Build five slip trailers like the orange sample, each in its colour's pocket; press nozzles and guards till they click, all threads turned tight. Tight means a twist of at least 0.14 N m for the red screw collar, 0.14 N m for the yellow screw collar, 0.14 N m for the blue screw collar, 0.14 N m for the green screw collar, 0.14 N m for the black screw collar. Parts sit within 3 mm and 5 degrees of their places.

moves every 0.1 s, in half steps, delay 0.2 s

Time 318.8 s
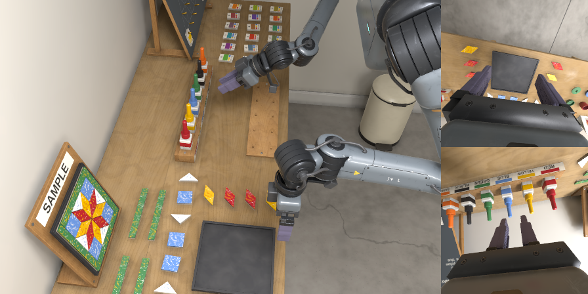C549 R499738525422562509489500401027e592675583 L536733397500600500489500401094e624685388

done
